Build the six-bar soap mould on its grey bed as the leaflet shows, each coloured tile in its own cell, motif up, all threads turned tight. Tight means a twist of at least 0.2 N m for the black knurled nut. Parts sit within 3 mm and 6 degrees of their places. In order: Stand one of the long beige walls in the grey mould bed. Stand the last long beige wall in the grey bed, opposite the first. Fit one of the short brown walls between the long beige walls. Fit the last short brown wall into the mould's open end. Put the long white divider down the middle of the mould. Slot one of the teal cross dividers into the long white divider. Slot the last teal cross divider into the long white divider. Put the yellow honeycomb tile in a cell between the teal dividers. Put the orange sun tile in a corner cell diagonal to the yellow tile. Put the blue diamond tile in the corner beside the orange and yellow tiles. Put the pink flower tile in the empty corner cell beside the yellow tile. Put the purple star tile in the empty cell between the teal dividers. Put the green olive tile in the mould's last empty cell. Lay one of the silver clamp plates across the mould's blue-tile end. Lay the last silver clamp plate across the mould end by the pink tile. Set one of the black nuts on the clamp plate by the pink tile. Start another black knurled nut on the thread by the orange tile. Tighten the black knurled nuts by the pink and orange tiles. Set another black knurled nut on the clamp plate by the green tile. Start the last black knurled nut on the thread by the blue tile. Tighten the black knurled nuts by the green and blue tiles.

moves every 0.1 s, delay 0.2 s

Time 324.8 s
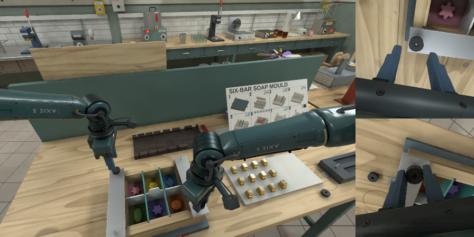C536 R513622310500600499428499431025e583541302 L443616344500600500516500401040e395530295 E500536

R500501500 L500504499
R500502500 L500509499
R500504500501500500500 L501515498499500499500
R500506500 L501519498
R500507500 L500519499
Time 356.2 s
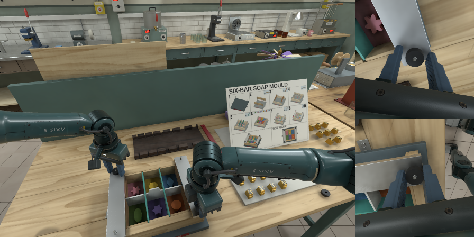C536 R513628310500600500530499405026e586567296 L444628343500600499405501532036e394542296 E500536

R501496500 L499481500
R502491500 L497473498
R506485501500499500500 L491464496500498500500e488479489
R512482502500497500505 L484459492500496500500
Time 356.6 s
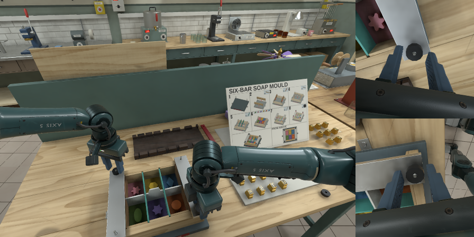C536 R513627310500600500530500405036e586566296 L443622343500600499405501532036e393540295 E500536

R523482504500494500500 L474456487500494500500
R535484506500491500500 L467456483500493500500
R548491509500488500500e539482478 L462456480499491500500
R557496512500486500500e542484471 L459456479499490500500
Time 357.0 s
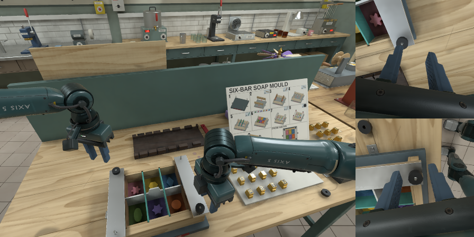C536 R520619311500600500536500407041e591562294 L435604339500600500403500525036e385531288 E500536

R561499512500485500500e541487466 L457456478500490500500
R562501512500485500500 L458458478499491500500
R563500513500485499500 L463463481499492500500
R564501513499484499500 L469469485499493500500
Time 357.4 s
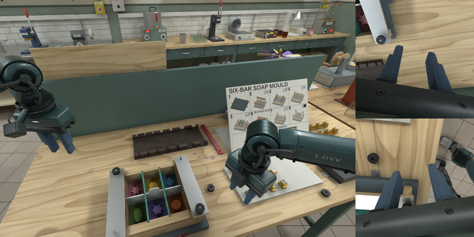C536 R545618316500600500555500416041e608556282 L417585330501600500401501511036e373527272 E500536

R563501513500484500500 L478479490499495501500
R563501513500484500500 L486487494499497501500
R563500513500484500500 L493494497
R563500513500484500500
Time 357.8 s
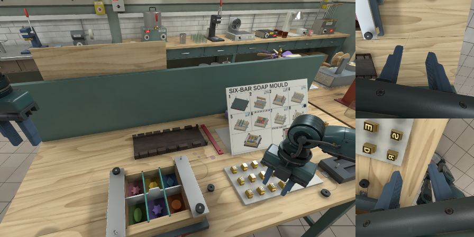C536 R572618321500600500572500431041e620552267 L405574325501600500400501503036e367528261 E500536

R563500513500485499500
R563501513500485499500e505493489
R562501513500484500500
R560502513501485500500
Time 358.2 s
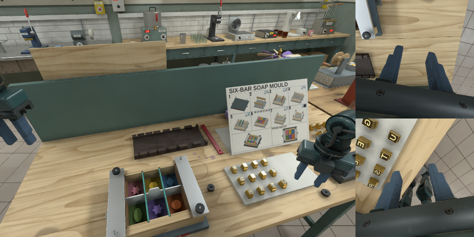C536 R600618326500600499586500449041e624550258 L404573324501600499400501502036e367528260 E500536

R552507511501487499500
R543512509500489499500
R529519506500492500500
R517525504500495500500
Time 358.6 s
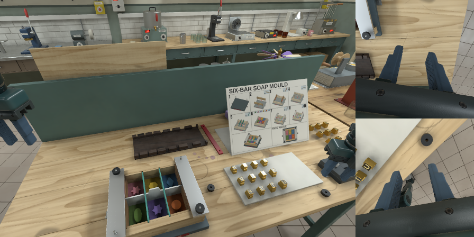C536 R624620330500600500595500467041e625549257 L404573324500600499400500502036e367528260 E500536

R508531502500497499500
R502533501
R500530501
R500525501
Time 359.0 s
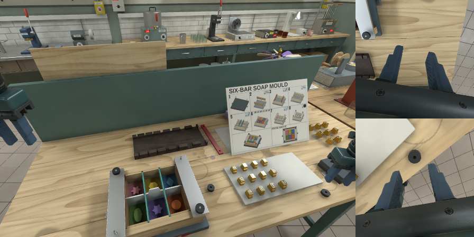C536 R631632331500600499597499474041e623553261 L404573324500600499400500502036e367528260 E500536

R499518500
R500511500
hold
R500501500
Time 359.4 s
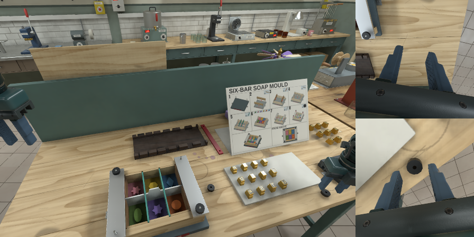C536 R631641331501600499597499474041e621557263 L404573324500600499400500502036e367528260 E500536

hold
hold
R499501500500502500500
R499504500500503500500
R499507500500503500500
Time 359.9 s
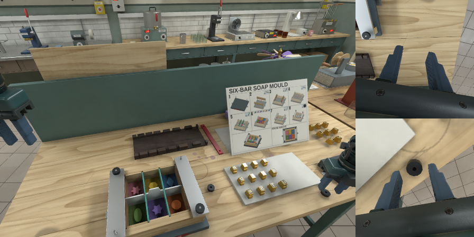C536 R631642331501600499597499474041e621557263 L404573324500600499400500502036e367528260 E500536

R500509500500503500500
R500510500500502500500
R500510500
R500508500
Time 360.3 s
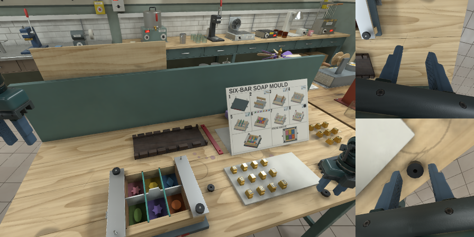C536 R631645331501600499595499470041e620559264 L404573324500600499400500502036e367528260 E500536

R500506500
hold
hold
R500500500500501500460
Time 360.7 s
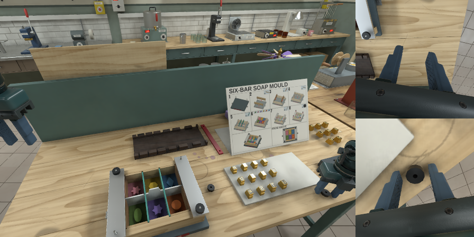C536 R631648331501600499595499469041e619560265 L404573324500600499400500502036e367528260 E500536

hold
hold
hold
hold
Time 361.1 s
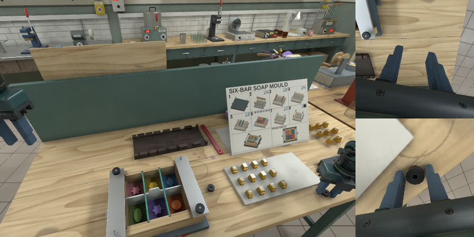C536 R631648331501600499595499468027e619560265 L404573324500600499400500502036e367528260 E500536

hold
R500494500
R500486500
R501475500
R500467499
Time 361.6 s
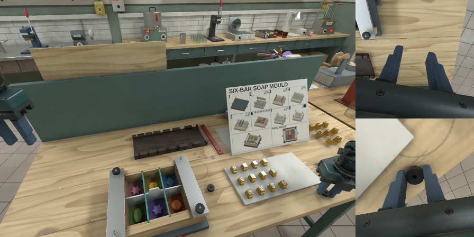C536 R631648331501600499595499468026e619560265 L404573324500600499400500502036e367528260 E500536

R500461499
R500460499
R500460500
R500464500
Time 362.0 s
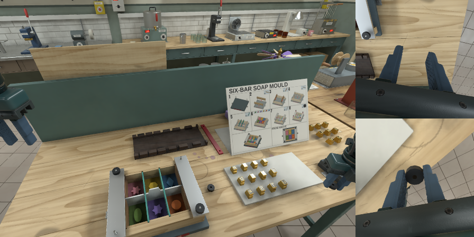C536 R631634331501600500595499468026e622554261 L404573324500600499400500502036e367528260 E500536

R500473500500499500500
R500483500
R500491500
hold
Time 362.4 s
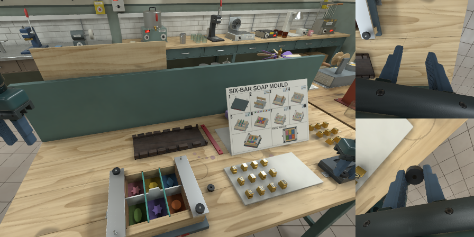C536 R631619331501600500595499469026e624550258 L404573324500600499400500502036e367528260 E500536

hold
hold
B498501505
B491503518
B482507536
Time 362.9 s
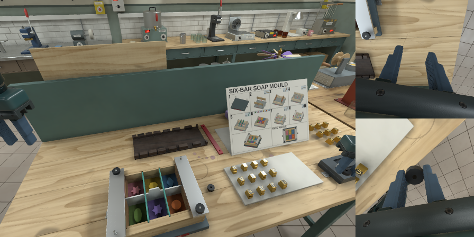C536 R631617331501600500595499469026e625549258 L404573324500600499400500502036e367528260 E500536

B475510552
B471511560
B470511561
B473510554
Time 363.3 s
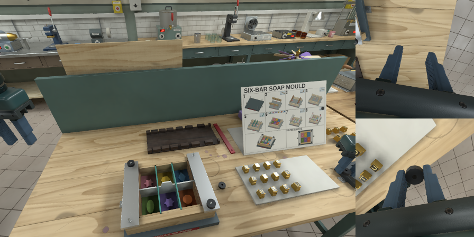C536 R631617331500600500595499469026e624549258 L404573324500600499400500502036e367528260 E500536

B480508541
B490504521
hold
hold
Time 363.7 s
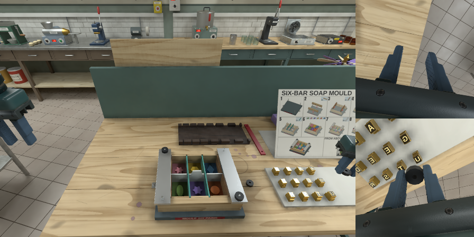C536 R631617331501600500595499469026e625549258 L404573325501600500400501502036e367528261 E500536

hold
hold
hold
hold
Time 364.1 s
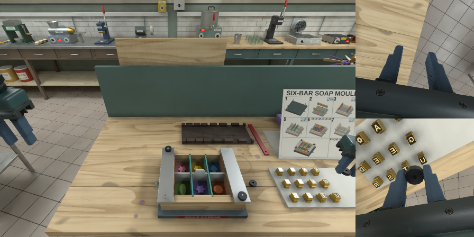C536 R631617331501600500595499469026e624549257 L404573324500600499400500502036e367528260 E500536

hold
hold
R499499500
R493498499500499500500
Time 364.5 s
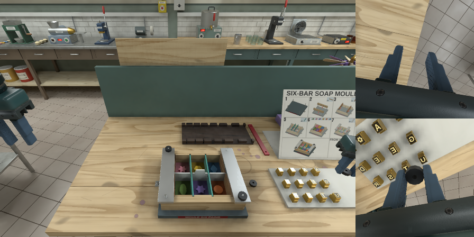C536 R631617331501600500595499469026e624549258 L404573324500600499400500502036e367528260 E500536

R485499499500498500500
R473499497500497500500
R461500496500495500500
R449500495500493500500
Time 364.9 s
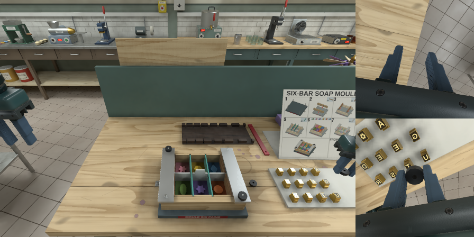C536 R628617331501600500595499470026e625549257 L404573324500600499400500502036e367528260 E500536

R441501494499492500500
R436501494499492500500
R435501494500492501500
R435500494500492501500
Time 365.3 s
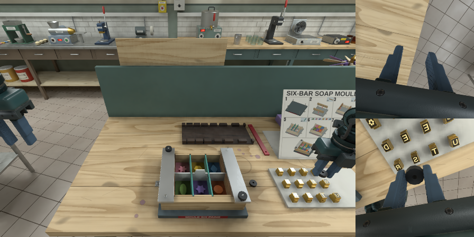C536 R607617329501600500598499479026e624550258 L404573324500600499400500502036e367528260 E500536

R435500493500492501500e487504524
R435500494500491500500e483504529
R435500494500491500500e478506532
R435501494499492500500e475508533
